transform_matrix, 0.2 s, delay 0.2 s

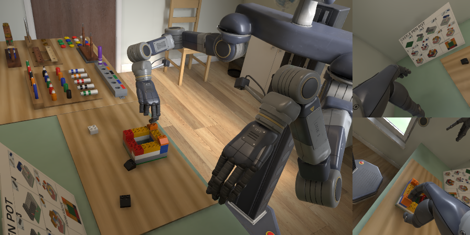R 379 -296 116, -3 -8 -100, 24 97 -8, 38, tips 15 20 124, 23 73 125, 7 73 125, -10 40 66, -22 39 60. L 547 186 288, 0 0 -100, -100 0 0, 96, tips 15 12 123, 21 -106 124, 4 -106 125, -13 -107 122, -28 -104 102. Base. Camera 962 393 718, -61 -57 -55, -74 66 12
right matrix: -0.970 0.243 -0.029 0.379 0.244 0.967 -0.079 -0.296 0.009 -0.084 -0.996 0.116; gripper: 0.038; thumb: 0.015 0.020 0.124; index: 0.023 0.073 0.125; middle: 0.007 0.073 0.125; ring: -0.010 0.040 0.066; little: -0.022 0.039 0.060
left matrix: 0.000 -1.000 -0.002 0.547 -1.000 0.000 0.001 0.186 -0.001 0.002 -1.000 0.288; gripper: 0.096; thumb: 0.015 0.012 0.123; index: 0.021 -0.106 0.124; middle: 0.004 -0.106 0.125; ring: -0.013 -0.107 0.122; little: -0.028 -0.104 0.102
base: 0.000 0.000 0.000

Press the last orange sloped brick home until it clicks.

right matrix: -0.973 0.230 -0.029 0.378 0.232 0.969 -0.084 -0.295 0.009 -0.088 -0.996 0.102; gripper: 0.037; thumb: 0.016 0.021 0.124; little: -0.021 0.039 0.059
left matrix: 0.000 -1.000 -0.002 0.547 -1.000 0.000 0.000 0.187 0.000 0.002 -1.000 0.288
